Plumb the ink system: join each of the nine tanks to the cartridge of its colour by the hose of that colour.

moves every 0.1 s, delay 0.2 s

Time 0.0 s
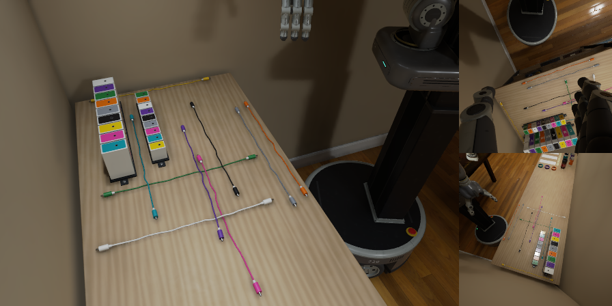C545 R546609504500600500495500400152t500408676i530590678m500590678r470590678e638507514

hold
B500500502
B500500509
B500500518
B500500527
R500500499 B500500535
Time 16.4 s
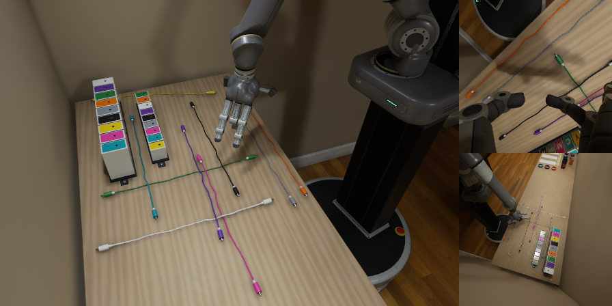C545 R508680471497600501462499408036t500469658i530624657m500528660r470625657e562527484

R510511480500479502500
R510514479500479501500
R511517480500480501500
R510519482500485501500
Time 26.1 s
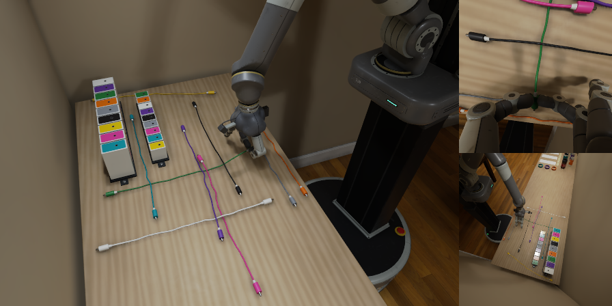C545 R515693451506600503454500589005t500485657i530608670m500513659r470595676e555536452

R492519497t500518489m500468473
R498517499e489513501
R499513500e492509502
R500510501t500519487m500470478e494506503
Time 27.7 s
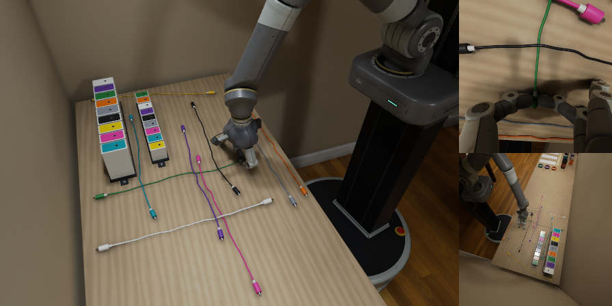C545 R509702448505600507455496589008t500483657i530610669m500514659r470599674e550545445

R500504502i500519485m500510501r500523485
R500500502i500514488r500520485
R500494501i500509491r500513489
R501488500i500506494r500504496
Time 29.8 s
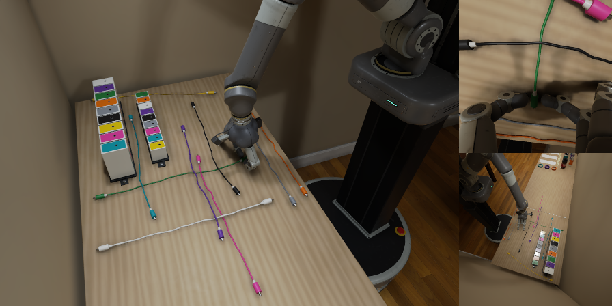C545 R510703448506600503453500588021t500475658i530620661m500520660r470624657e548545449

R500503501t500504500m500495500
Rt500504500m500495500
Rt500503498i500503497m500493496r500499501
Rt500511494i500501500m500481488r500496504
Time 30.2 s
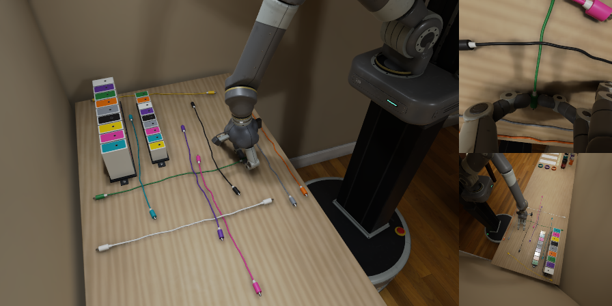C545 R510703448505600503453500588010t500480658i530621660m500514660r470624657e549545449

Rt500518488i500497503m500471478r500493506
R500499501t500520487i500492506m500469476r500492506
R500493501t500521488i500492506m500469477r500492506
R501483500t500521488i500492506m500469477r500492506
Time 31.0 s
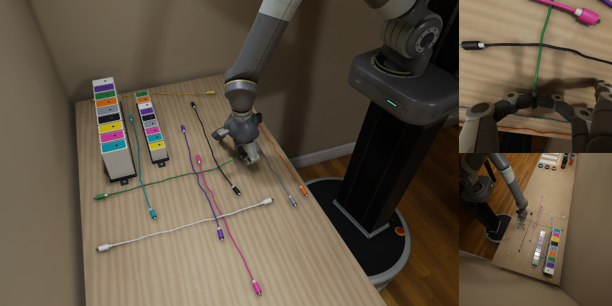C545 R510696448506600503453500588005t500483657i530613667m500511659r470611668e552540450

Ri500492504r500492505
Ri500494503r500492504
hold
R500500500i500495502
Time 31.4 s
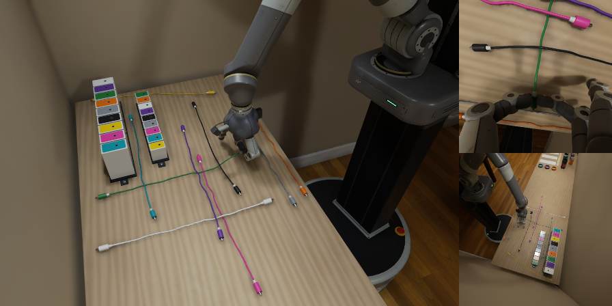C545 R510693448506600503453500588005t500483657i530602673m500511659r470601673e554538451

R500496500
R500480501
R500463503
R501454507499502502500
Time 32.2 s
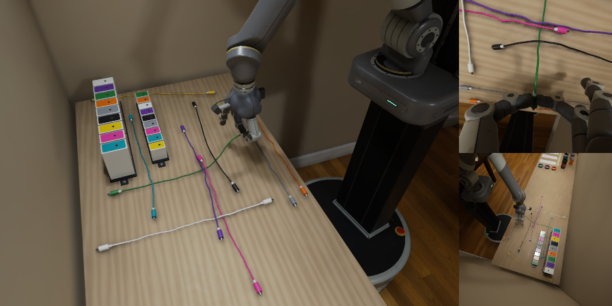C545 R510674451502600501456500590005t500483657i530595676m500511659r470596676e567525456

R501455527496509508500
R501455529495511508500
R501456530496512508500
R501457530496512507500
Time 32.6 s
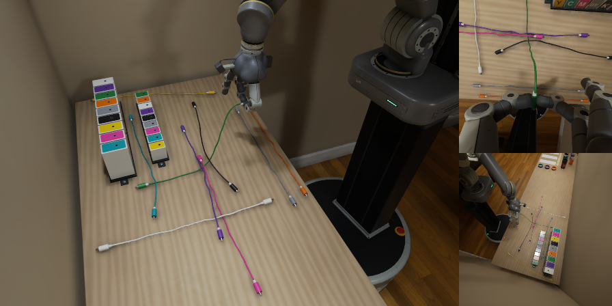C545 R510653462491599496467501594005t500483657i530595676m500511659r470596676e586514466

R501458530497512506500
R501460534497514505500
R500463538497515505500
R500469542499515504500
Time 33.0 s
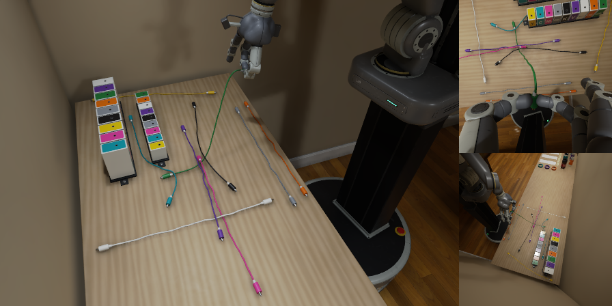C545 R510633475478597492485504599005t500483657i530595676m500511659r470596676e605508474

R500474544500516502500
R499480547500516501500
R499487550501516500500
R499494552503517499500
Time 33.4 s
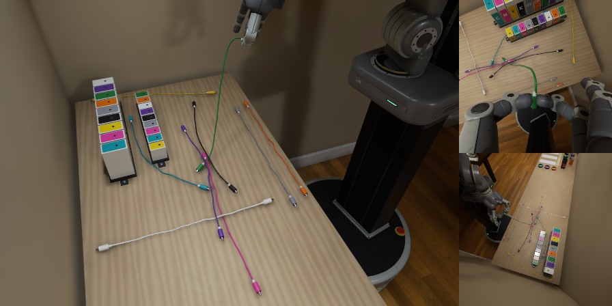C545 R510619494471595496508507599005t500483657i530595676m500511659r470596676e616507479

R500500552504516499500
R500503551505515500500
R499506551506515501500
R500514548506514503500
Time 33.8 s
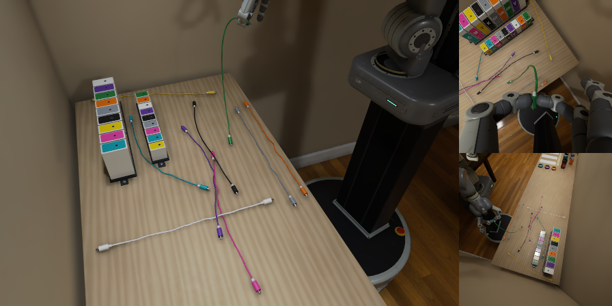C545 R510615514471596504530505595005t500483657i530595676m500511659r470596676e613507479

R501523541507512505500
R502531526506510507500
R500535510505508508500
R493534501505507509500
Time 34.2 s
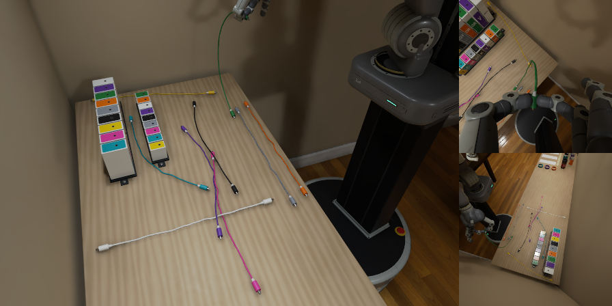C545 R510622538470594519552499585005t500483657i530595676m500511659r470596676e604508480

R485531497504505511500
R477527495503504512500
R473521494503504513500
R470516493503504515500
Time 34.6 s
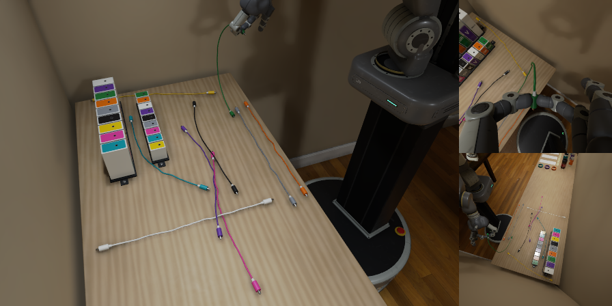C545 R506636541461588528561502579005t500483657i530595676m500511659r470596676e595510480

R469513492502503516500e480508514
R470511493501502516500e480509516
R470510492500501516500
R471509492500502516500
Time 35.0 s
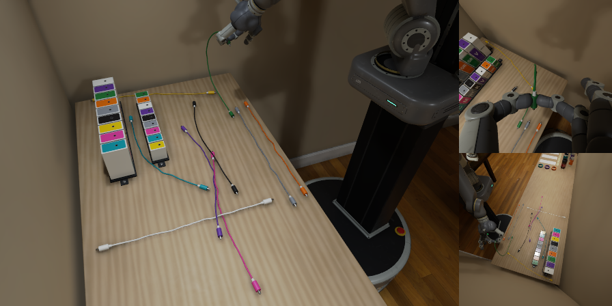C545 R494643539446577534564512576005t500483657i530595676m500511659r470596676e585514484

R472509492500501517500
R472510492499501517500
R471510494499501517500
R470511494499500517500
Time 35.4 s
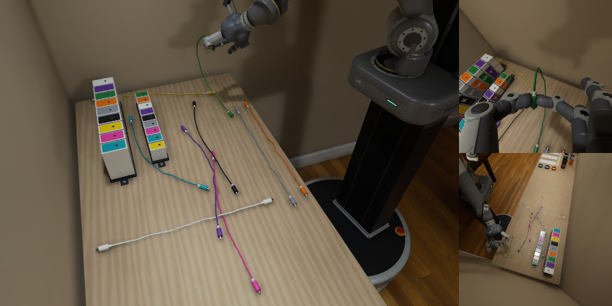C545 R481647536430562536562527574005t500483657i530595676m500511659r470596676e575520490

R470512493498500517500
R468511493498501518500
R466512493498501519500
R463514492498500519500
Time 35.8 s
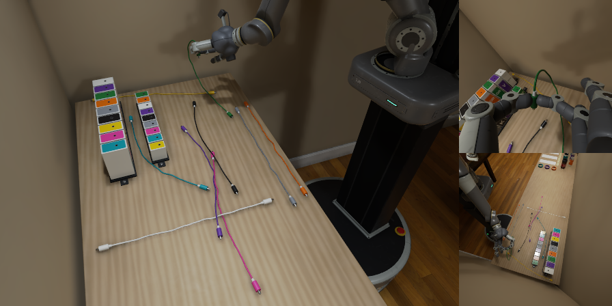C545 R467652534418544535554544572005t500483657i530595676m500511659r470596676e561530497

R462514492499499518500
R461514492506498514500
R461514492513497509500
R465512492517497504500
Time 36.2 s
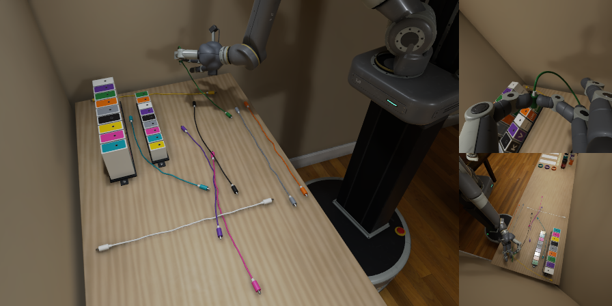C545 R451657531409522535541559570005t500483657i530595676m500511659r470596676e546549504

R470510493518498500500
R474509495518499497500
R476511494517499494500t500521487m500467475r500499500
R477513495517499493500e488518479
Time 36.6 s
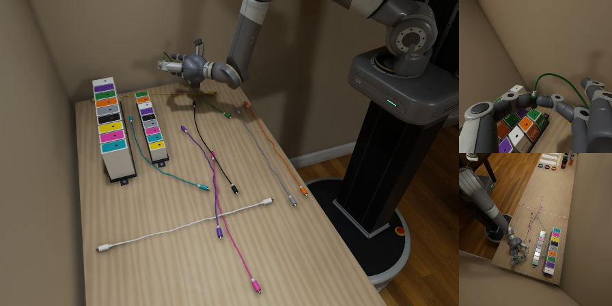C545 R437661529406508535534547581005t500483657i530595676m500511659r470596676e536565501

R478514495517499493500e488521479
R477520495517499493500e488526482
R477523495516499494500e489529484
R482523496511499496500
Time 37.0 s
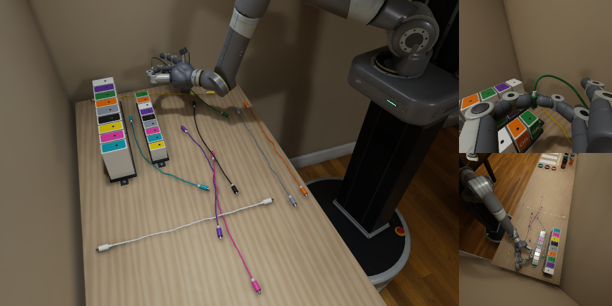C545 R425668527406506535535518592005t500483657i530595676m500511659r470595676e530574493

R486520497505500497500
R491515498502500498500
R494510498
R497505499500500500500
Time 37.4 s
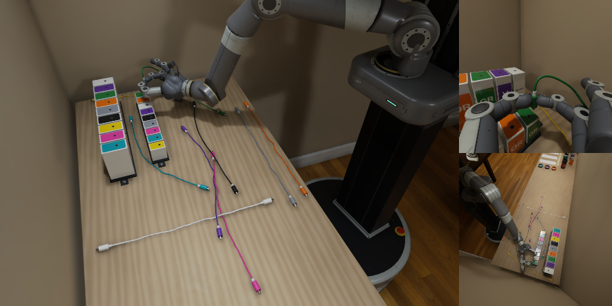C545 R417677526406506535535500594005t500483657i530595676m500511659r470595676e526586488

hold
hold
R501500500
R500503499
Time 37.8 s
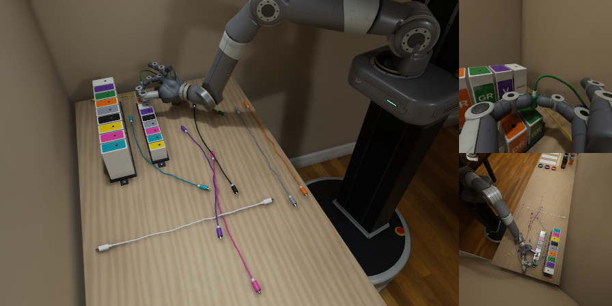C545 R415680525406506534534499594005t500483657i530595676m500511659r470595676e526590488

R498505497
R498506497
R500505499
R501505500
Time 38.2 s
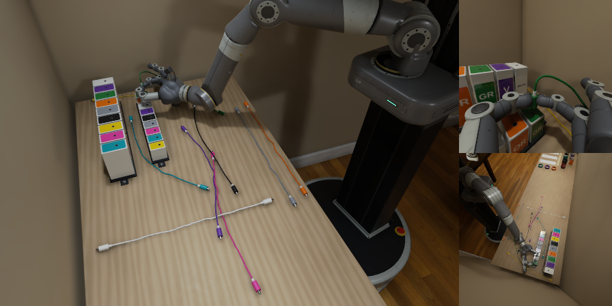C545 R414682524406506534534499594005t500483657i530595676m500511659r470595676e525591488

R500506500
R500507500
R500509500
R500513500
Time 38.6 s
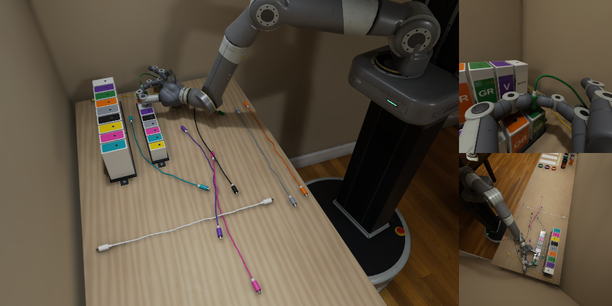C545 R414683524406506535535499594005t500483657i530595676m500511659r470595676e525593488

R500517500
R500521500
R501524500
R500520500
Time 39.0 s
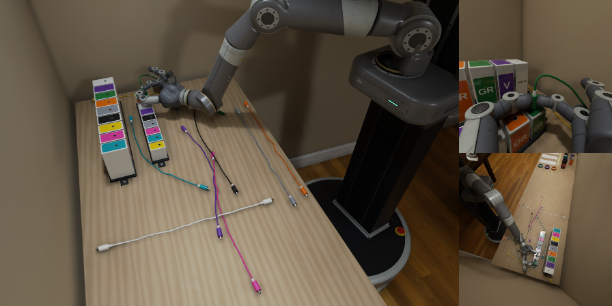C545 R414685524406504534534499594005t500483657i530595676m500511659r470595676e525595488

R499518500
R499511500
R499504500
R499503500
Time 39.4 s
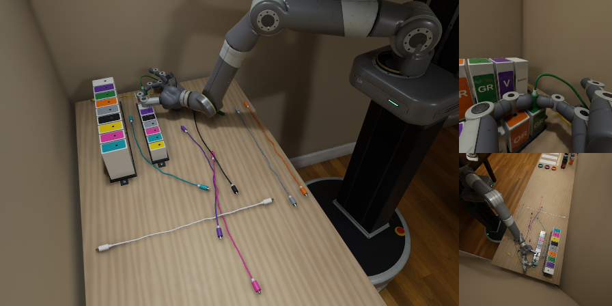C545 R415686524406505534534499594004t500484656i530595676m500511659r470595676e525597488

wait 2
R499502500t500518489i500502499m500470479r500503499
R499501500t500506496i500514493m500487490r500513493
Rt500492500i500517491m500509499r500524486
Rt500486502i500521487m500517501r500521487
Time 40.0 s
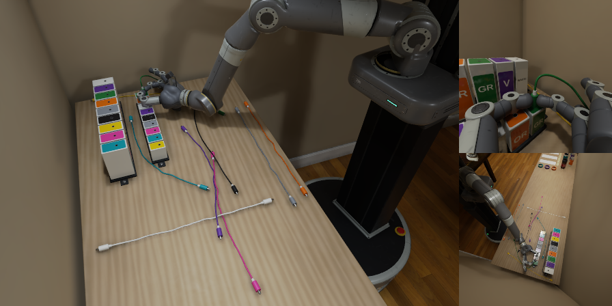C545 R415686524406506534534499594004t500483656i530595676m500511659r470595676e525595488

Rt500485503i500516489m500519502r500515489
R500499500t500488503i500511491m500512502r500509493
R500498500t500492501i500506495m500504500
R501498499i500505496
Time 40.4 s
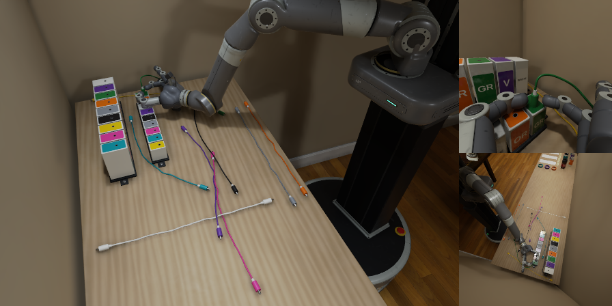C545 R414686524406506534534499594029t500473658i530619662m500525660r470619662e525595488

R508497494499500499500t500501499m500499500
R515495488498500498500t500503499
R517491481494500495500
R516488476490501492500t500502500
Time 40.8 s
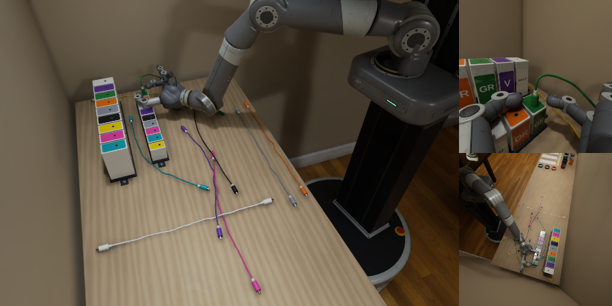C545 R416685523406507534534499594040t500466658i530624658m500529660r470624657e525593488

R514486475487501490500
R513487475486501489500
R514487477485501488500e516454492
R516485479486500487500
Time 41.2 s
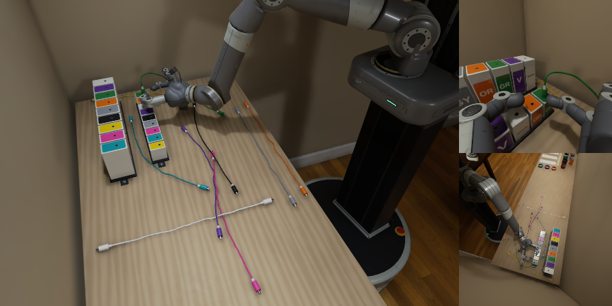C545 R423681514408521533536508593036t500469658i530623658m500529660r470624657e528577485

R522482481488498487500
R529480483491495487500
R536479483496492487500
R542480481500490488500
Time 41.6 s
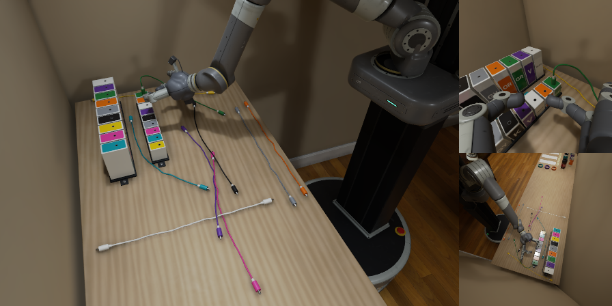C545 R431675504414543527538520590036t500469658i530623658m500529660r470624657e536557483

R542487474501489489500
R539496467502489488500
R535503463502489487500
R533505460501488486500
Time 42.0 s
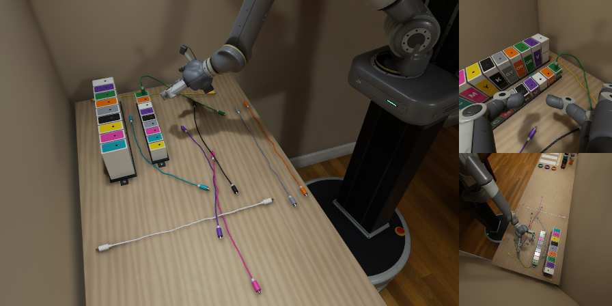C545 R449667495420558514529516594036t500469658i530623658m500529660r470624657e549539484

R533506460500489485500
R532506461499490484500
R532507459499491483500
R532507459499492483500
